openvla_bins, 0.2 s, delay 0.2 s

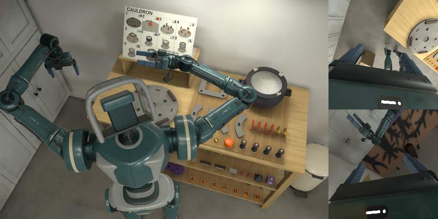R -108 -226 1254, -98 -9 -19, 12 49 -86, 110. L -483 -175 1411, 4 55 84, 99 -11 3, 110. Base. Camera 1469, -4 -55 -84

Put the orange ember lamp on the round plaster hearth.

170 120 178 45 142 170 255 128 128 128 128 128 128 255 128 128 128
